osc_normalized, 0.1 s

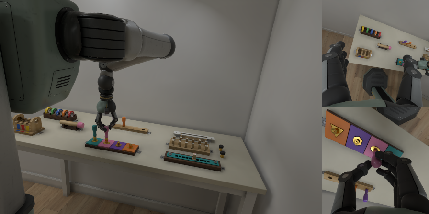R 433 -105 111, 1 0 -100, -44 90 -1, 17, tips 0 -16 144, 23 8 144, 0 19 147, -23 8 144. L 432 383 439, 62 -18 -77, 2 -97 25, 126, tips 0 76 145, 23 -74 147, 0 -74 147, -23 -74 147. Base. Camera -411 -427 520, 95 6 -30, 9 -99 9

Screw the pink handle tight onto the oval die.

[0.004, -0.006, -0.001, 0.012, 0.002, -0.331, 0.97, 0.000, 0.000, 0.000, 0.000, 0.000, 0.000, 0.000, 0.000, 0.000, 0.000, 0.000, 0.000, 0.000, 0.000, 0.000, 0.000, 0.000, 0.000, -1.00, 0.000, 0.000, 0.000, 0.000, 0.000, 0.000, 0.000, 0.000, 0.000, 0.000, 0.000, 0.000, 0.000, 0.000, 0.000]
